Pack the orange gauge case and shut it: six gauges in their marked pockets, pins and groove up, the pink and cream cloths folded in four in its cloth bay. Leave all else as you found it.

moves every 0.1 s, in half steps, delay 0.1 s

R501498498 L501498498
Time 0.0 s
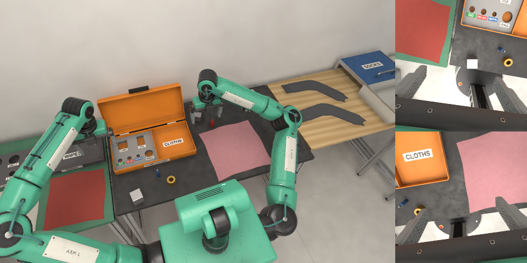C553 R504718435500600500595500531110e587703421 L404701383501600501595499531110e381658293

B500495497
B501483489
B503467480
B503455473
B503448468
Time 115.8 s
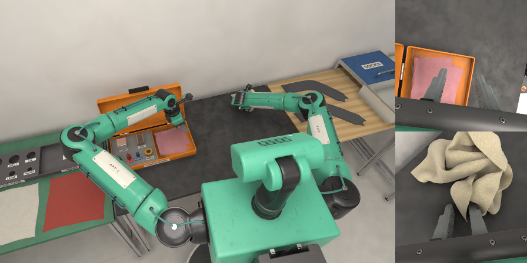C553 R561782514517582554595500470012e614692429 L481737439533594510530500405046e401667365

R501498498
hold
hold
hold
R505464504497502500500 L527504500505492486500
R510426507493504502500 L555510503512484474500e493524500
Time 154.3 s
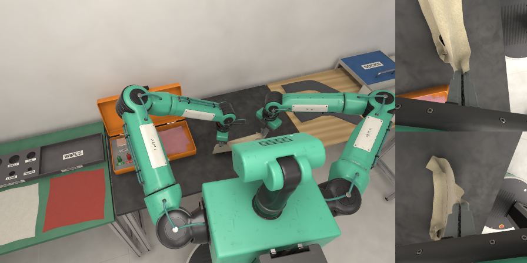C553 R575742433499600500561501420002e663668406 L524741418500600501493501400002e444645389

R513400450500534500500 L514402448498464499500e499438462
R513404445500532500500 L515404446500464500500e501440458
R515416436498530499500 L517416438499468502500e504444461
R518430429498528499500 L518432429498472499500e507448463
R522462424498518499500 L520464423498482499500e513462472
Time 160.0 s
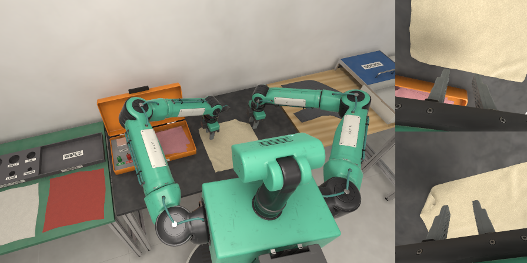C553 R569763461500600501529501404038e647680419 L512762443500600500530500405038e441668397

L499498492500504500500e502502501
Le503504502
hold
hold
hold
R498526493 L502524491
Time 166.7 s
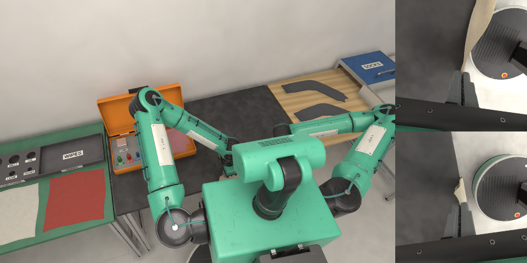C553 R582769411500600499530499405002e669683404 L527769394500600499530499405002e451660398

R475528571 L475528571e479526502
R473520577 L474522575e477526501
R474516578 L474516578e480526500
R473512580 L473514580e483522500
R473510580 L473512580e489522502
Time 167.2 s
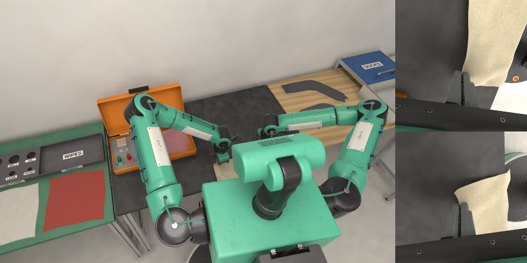C553 R575776435500600499530499405002e659685412 L520776418500600499530500405002e446667398

R472510581 L472512581e490526503
R473512580 L473512580500502500500e496530505
R473512580 L473512580e501528506
R474510578 L474510578e502532507
R478508571 L478510571e502534507
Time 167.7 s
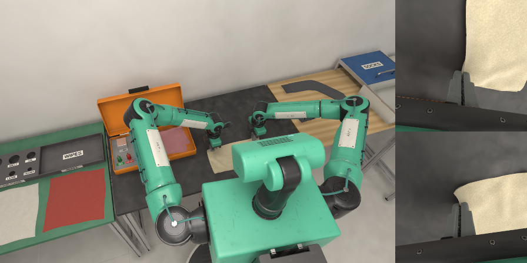C553 R568780457500600499530499405002e646688420 L513779440500600499529499404002e445674399

R479508562 L480510560e507532508
R482508551 L483508552e508526506
R484508548 L484508548e514524508
R485506544 L485508544
R488506536 L487506538
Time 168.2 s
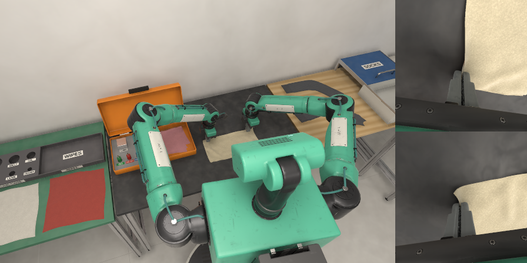C553 R563782472500600500530499405002e636692424 L508782455500600499529499404002e447680401

R493504520 L493502520
hold
L500498497
hold
hold
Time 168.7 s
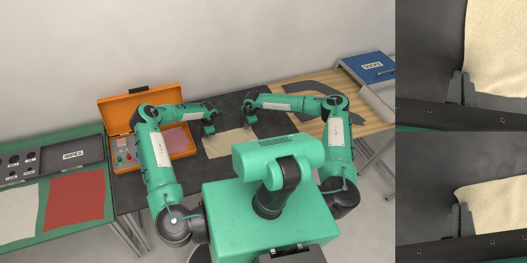C553 R563783473500600500530500405002e634692424 L508783456500600500529500404002e447682401

R498498499500502500518 L498498499500500500518
hold
R500498497500500500500
hold
hold
hold
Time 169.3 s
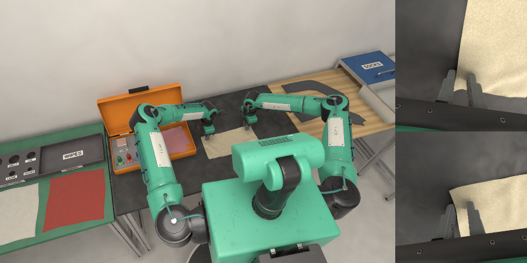C553 R563783473500600500529500404020e634693424 L508783456500600499529499404020e447682401

R500468497 L500470497
R500436497 L500438497
R498414499e505458496 L500414497e492454491
R500412497e504456498 L500414497e493454490
R498426499 L500426500e496464492
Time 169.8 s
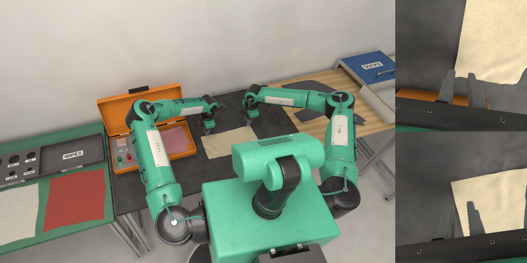C553 R563767473500600500529500404020e637684423 L508766457500600500529500404020e445672399

R500450500 L500450497
R501474498 L498474499
hold
hold
R490502483504478498500 L513502500502520501500
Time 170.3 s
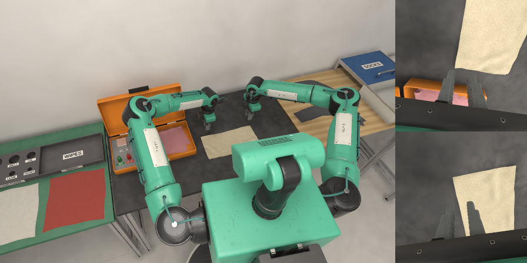C553 R563760474500600500529500404020e638681423 L508760456500600499529499404020e444669398

R482508467509458494500 L526506505502542501500
R481510461513450492500 L534510505500550503500e532516514
R479510462515448494500 L532512504502552504500
R479508462512448494500 L532510507503552502500
R477508461512448494500 L532510507503552502500
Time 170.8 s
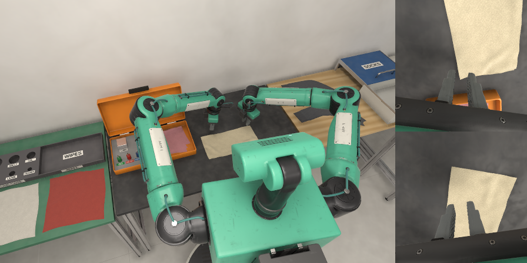C553 R557763463503599513572507431020e637680423 L517763459498600502479501402020e451673401

R477508461512448494500e490494503 L534510505502552504500
R478510459512448494500e488492503 L534510505500552503500
R477508461512448494500 L531508505502552501500
R475510459513448492500 L531510505503554502500e527516507
R474508461513448492500 L534510505503554502500e533516509
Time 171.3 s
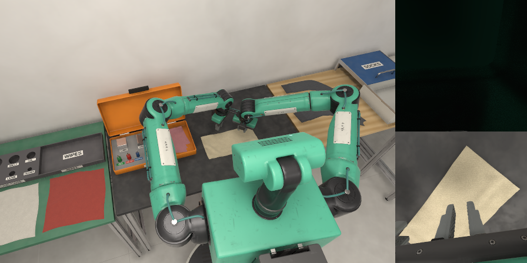C553 R550766453500597526597507475020e636678423 L526766461496600505434501425020e458677404

R477508461512448494500 L535508506502552501500e531518508
R475508459512448494500 L535510506502552501500e531520508
R475508459512450494526 L534510505502550504526
R476508462512452494500 L529510504502548504500
R479508467511458496500 L525508503502542501500
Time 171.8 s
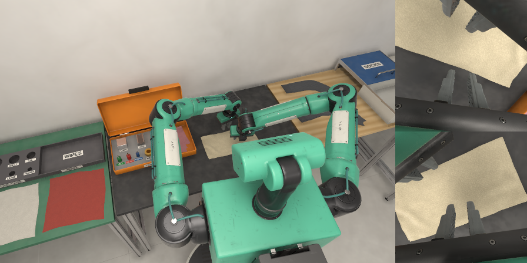C553 R545769444492594534598502519020e633677424 L535769463497600508409500460043e466681406

R487504480507476498500 L514502501503524500500
R494500491501492498500
L498498499500502500500
hold
hold
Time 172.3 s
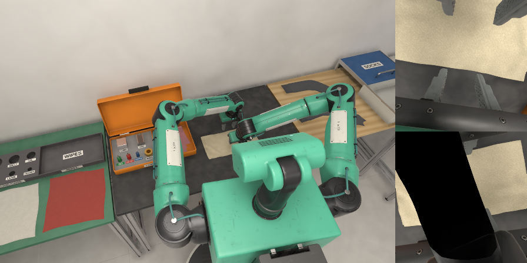C553 R543769441489593535595500530046e632677424 L537770463497600508405500470046e467683406

hold
R500526493 L501522496
R500554490 L501546496e516530505
R500562493 L502556497
R499552494502500501500 L501550498
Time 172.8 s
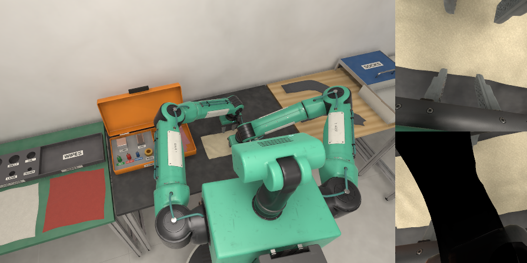C553 R544780440489593535596500530046e631683425 L537780463497600508405500470046e469687407

R499536494 L501536496
R498522496 L498522496
R498510499 L497508498
hold
L498502499
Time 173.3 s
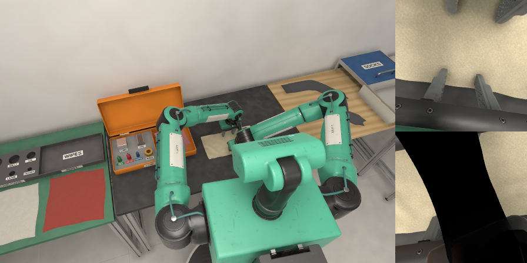C553 R543784440489592536595500530046e630687426 L537784463498600509405500470046e470691407

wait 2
L498504499
R500504497498500499492 L498504499500500500492
hold
R499504502500500500492 L497506500500500500490
hold
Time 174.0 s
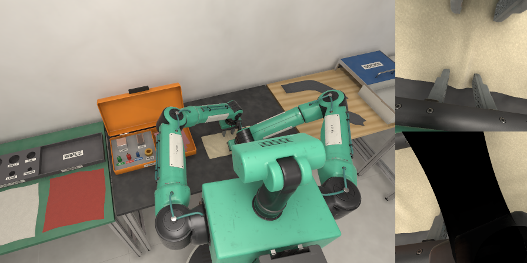C553 R543784440489593536595500530030e630687426 L537784463498600509405501470032e470692407

R500504503500500500492 L497506500500500500490
Re492498501
R499504502498502499492 L497506500500500500492
R499504502 L496506502
R500504503500500500494 L496506502500500500494
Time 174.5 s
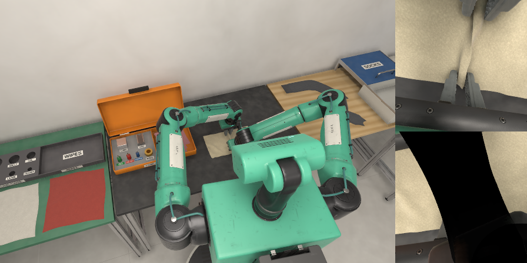C553 R543784440489593536596500529014e629686426 L537784464498600508405501470015e470692407

L496504502
R500504500498500499495 L496504502502500501495
R499504502498500499495 L496506502502500501495
R499504502 L496506502
hold
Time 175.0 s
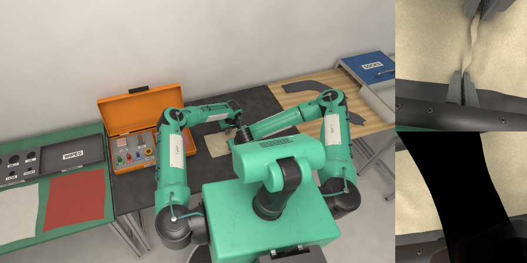C553 R543784441489593536595500530008e629686426 L537784464498600508405501470003e470692407

hold
hold
R498474499 L494476501e497480500
R498442499 L493444500503498502500
R495420496 L492418497506500502500
R496410492 L493410492506500502500e482444494
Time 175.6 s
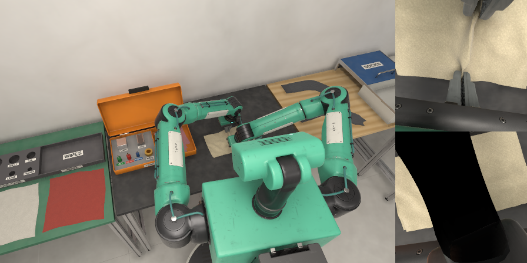C553 R542774442489593536596500530008e631679425 L536774464497599510405500470003e468684406

R495408494 L491408496504500501500e485446494
R492412497 L491412498504500501500e486450492
R485416504 L483414502503500502500e486450489
R474420511 L473420510503500502500
R455436524 L453436523
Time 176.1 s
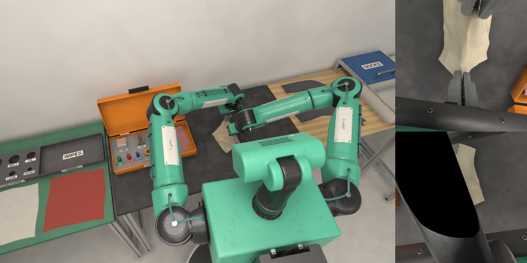C553 R539750442489593536596500530008e632665422 L532750465495599515405500470003e462669403

R438456533 L437456535
R427472541 L427472541
R425480541 L424480538e468504493
R424490528 L423488527e464502491
R426496512 L426498512e461502489
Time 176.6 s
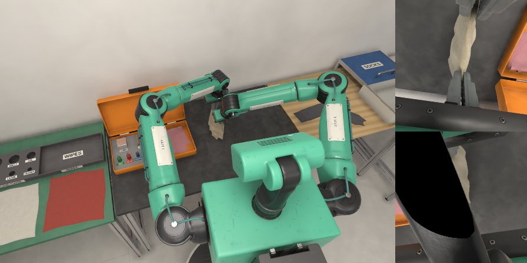C553 R520743453489593535596500529008e615664425 L513743475495599515405500470003e452668401

R428506499 L430508498
R432516487 L432514487
R437522481 L434520481
R438524479e432516502 L436524479
R440524480 L441526479
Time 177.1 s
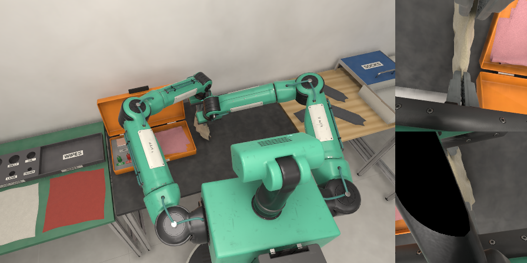C553 R502747450489593535596500529008e596667427 L494747473495599515405500470003e438669395

R444524481 L447526481e463510483
R449526482 L452526481e468508483
R452528481 L452526481
R452530481 L450528480
R450530483 L449530482
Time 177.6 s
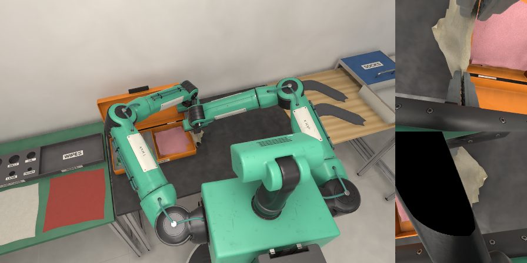C553 R487755445489593536596500529008e581673425 L479755468495599515405500470003e427672390

R450528483 L449530482
R452526481 L452526481e472516484
R452524481 L453524483e475512484
R455520484 L453520483e475514484
R455518484 L454518481e473510480
